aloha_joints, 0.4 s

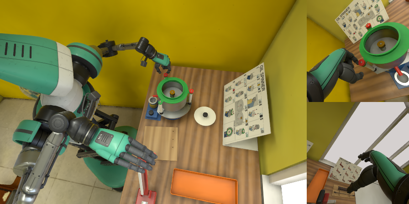R joints 133 63 -80 123 -113 93 -116, 452 -218 571, 49 -9 -87, 85 -15 50, 96, tips 15 -12 123, 21 106 124, 4 106 125, -13 107 122, -28 104 102. L joints -4 53 22 134 48 -90 28, 406 354 229, 0 0 -100, -99 -11 0, 14, tips 14 -26 124, 15 -68 125, 6 -43 74, -10 -40 66, -21 -39 59. Torso joints 289. Base. Camera 574 -343 1129, -18 47 -86, 97 22 -8
[-0.064, 0.922, 0.387, 2.333, 0.846, -1.575, 0.486, 0.15, 0.014, -0.026, 0.124, 0.015, -0.068, 0.125, 0.006, -0.043, 0.074, -0.010, -0.040, 0.066, -0.021, -0.039, 0.059, 2.326, 1.102, -1.392, 2.153, -1.975, 1.615, -2.026, 1.00, 0.015, -0.012, 0.123, 0.021, 0.106, 0.124, 0.004, 0.106, 0.125, -0.013, 0.107, 0.122, -0.028, 0.104, 0.102, 0.289, 0.000, 0.000, 0.000]

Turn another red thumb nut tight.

[0.047, 0.962, 0.225, 2.361, 0.811, -1.598, 0.603, 0.16, 0.014, -0.025, 0.125, 0.015, -0.068, 0.125, 0.006, -0.043, 0.074, -0.010, -0.040, 0.066, -0.021, -0.039, 0.059, 2.328, 1.105, -1.390, 2.157, -1.974, 1.617, -2.026, 1.00, 0.015, -0.012, 0.123, 0.021, 0.106, 0.124, 0.004, 0.106, 0.125, -0.013, 0.107, 0.122, -0.028, 0.104, 0.102, 0.289, 0.000, 0.000, 0.000]
